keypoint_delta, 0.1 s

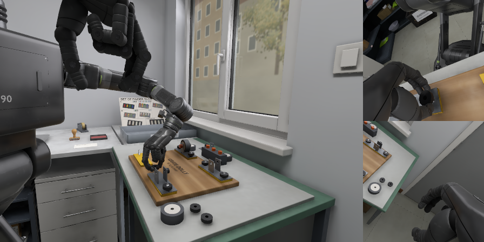R -101 -12 254, 0 100 0, 92 0 40, 37, tips 15 21 124, 24 72 125, 6 73 125, -10 40 66, -22 39 59. L -90 263 647, -1 100 0, 76 0 65, 21, tips 15 -27 124, 24 -62 125, 6 -64 125, -10 -43 56, -22 -42 51. Base. Camera 335, 0 15 99, 100 -2 0

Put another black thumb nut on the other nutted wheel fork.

R500500500504500502495500499t500500500i500500500m500499500r500500500l500500500 L500511500489500489510500509t501483495i499506498m500509496r500500500l500500500 B500500500
